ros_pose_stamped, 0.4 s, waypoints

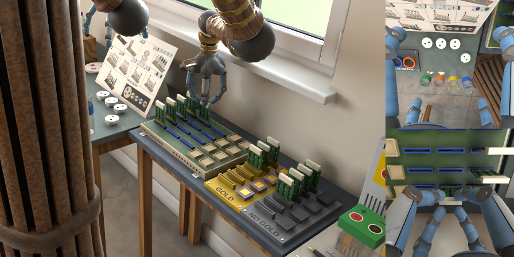R 670 -12 107, -1 -1 -100, 89 45 -1, 32, tips 0 -26 179, 25 -1 179, 0 26 179, -25 0 179. L 597 348 296, 3 2 -100, 49 -87 0, 195, tips 0 110 179, 110 0 179, 0 -110 179, -110 0 179. Base. Camera -545 -709 791, 74 45 -50, 55 -84 5
right_pose: {position: {x: 0.6696, y: -0.0125, z: 0.1073}, orientation: {x: -0.525, y: -0.851, z: 0.006, w: 0.001}}
right_gripper: {position: 0.0318}
right_thumb: {thumb_x: 0.0000, thumb_y: -0.0258, thumb_z: 0.1791}
right_index: {index_x: 0.0254, index_y: -0.0005, index_z: 0.1787}
right_middle: {middle_x: 0.0000, middle_y: 0.0256, middle_z: 0.1788}
right_ring: {ring_x: -0.0254, ring_y: 0.0001, ring_z: 0.1790}
left_pose: {position: {x: 0.5974, y: 0.3477, z: 0.2964}, orientation: {x: -0.968, y: -0.251, z: -0.017, w: 0.004}}
left_gripper: {position: 0.1954}
left_thumb: {thumb_x: 0.0000, thumb_y: 0.1098, thumb_z: 0.1788}
left_index: {index_x: 0.1098, index_y: 0.0000, index_z: 0.1788}
left_middle: {middle_x: 0.0000, middle_y: -0.1098, middle_z: 0.1788}
left_ring: {ring_x: -0.1098, ring_y: 0.0001, ring_z: 0.1788}
base: {forward: 0.0000, left: 0.0000, turn_left: 0.000}

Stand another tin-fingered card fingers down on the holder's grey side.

right_pose: {position: {x: 0.6724, y: -0.0120, z: 0.0945}, orientation: {x: -0.526, y: -0.851, z: 0.000, w: -0.002}}
right_thumb: {thumb_x: 0.0000, thumb_y: -0.0258, thumb_z: 0.1792}
right_index: {index_x: 0.0255, index_y: -0.0005, index_z: 0.1787}
right_middle: {middle_x: -0.0008, middle_y: 0.0252, middle_z: 0.1790}
right_ring: {ring_x: -0.0253, ring_y: 0.0012, ring_z: 0.1779}
left_pose: {position: {x: 0.5966, y: 0.3466, z: 0.2970}, orientation: {x: -0.968, y: -0.251, z: -0.017, w: 0.003}}
base: {forward: 0.0001, left: -0.0001, turn_left: 0.000}
